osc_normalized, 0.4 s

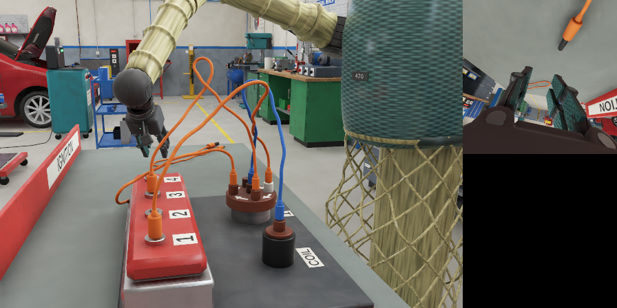R 789 -167 121, -40 -53 -75, 79 -61 0, 39. Base. Camera 1171 864 384, -50 -83 -25, -86 52 0

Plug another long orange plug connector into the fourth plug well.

[0.122, 0.047, -0.080, 0.021, 0.034, 0.018, 0.30, 0.000, 0.000, 0.000]
